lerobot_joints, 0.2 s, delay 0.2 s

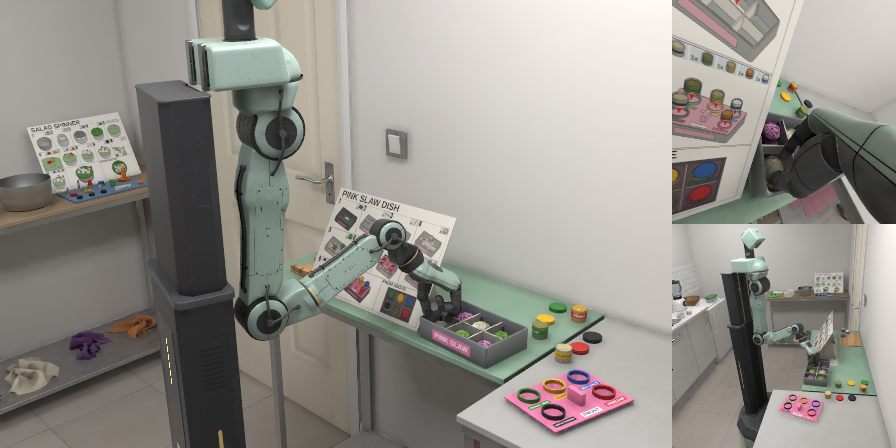R joints 0 -12 130 -14 -82 21, 475 -31 57, 2 -1 -100, 92 -39 2, 10, tips 19 36 149, 21 77 150, 8 52 87, -13 48 80. Torso joints 701. Base. Camera -447 -1449 891, 39 86 -33, 90 -43 -4
{"j1.pos": -0.3, "j2.pos": -12.5, "j3.pos": 129.8, "j4.pos": -14.4, "j5.pos": -81.6, "j6.pos": 20.6, "grip.pos": 8, "thumb_x.pos": 19.5, "thumb_y.pos": 35.6, "thumb_z.pos": 149.0, "index_x.pos": 20.6, "index_y.pos": 76.5, "index_z.pos": 150.4, "middle_x.pos": 8.0, "middle_y.pos": 52.3, "middle_z.pos": 87.5, "ring_x.pos": -13.3, "ring_y.pos": 48.2, "ring_z.pos": 79.7, "t1.pos": 701.5, "forward.pos": 0.0, "left.pos": 0.0, "turn_left.pos": 0.0}

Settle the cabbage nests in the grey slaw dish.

{"j1.pos": 0.6, "j2.pos": -12.2, "j3.pos": 128.7, "j4.pos": -13.6, "j5.pos": -80.6, "j6.pos": 20.1, "grip.pos": 8, "thumb_x.pos": 19.0, "thumb_y.pos": 35.7, "thumb_z.pos": 148.8, "index_x.pos": 20.3, "index_y.pos": 76.5, "index_z.pos": 150.4, "middle_x.pos": 8.0, "middle_y.pos": 52.3, "middle_z.pos": 89.9, "ring_x.pos": -13.3, "ring_y.pos": 47.9, "ring_z.pos": 79.4, "t1.pos": 701.4, "forward.pos": 0.0, "left.pos": 0.0, "turn_left.pos": 0.0}
